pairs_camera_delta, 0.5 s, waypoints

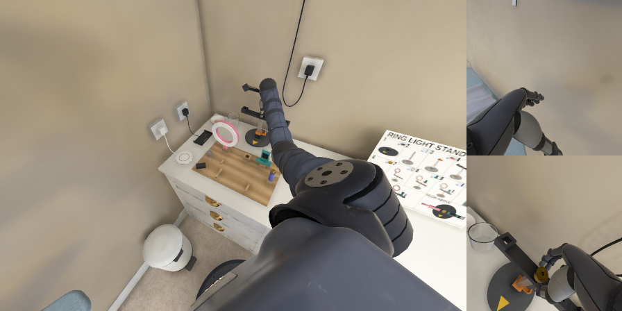R 164 -239 872, -1 65 76, 33 -71 62, 32, tips 14 24 124, 24 71 125, 6 70 125, -10 41 60, -22 39 55. L -625 278 124, -35 -14 93, 89 -34 29, 96, tips 15 12 123, 21 -106 124, 4 -106 125, -13 -107 122, -28 -104 102. Base. Head -42 49. Camera 704, 0 -65 -76

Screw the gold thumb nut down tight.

R: position x=+0 y=-1 z=+0 rotation rx=+1.1 ry=-38.9 rz=-45.3 grip=-3 thumb thumb_x=+1 thumb_y=+2 thumb_z=+0 index index_x=+0 index_y=-3 index_z=+0 middle middle_x=+0 middle_y=-2 middle_z=+0 ring ring_x=+0 ring_y=+0 ring_z=+6 little little_x=+0 little_y=+0 little_z=+5 | L: position x=+0 y=+0 z=+0 rotation rx=-0.6 ry=-0.3 rz=+0.1 thumb thumb_x=+0 thumb_y=+0 thumb_z=+0 | base forward=+0 left=+0 turn_left=+0.0
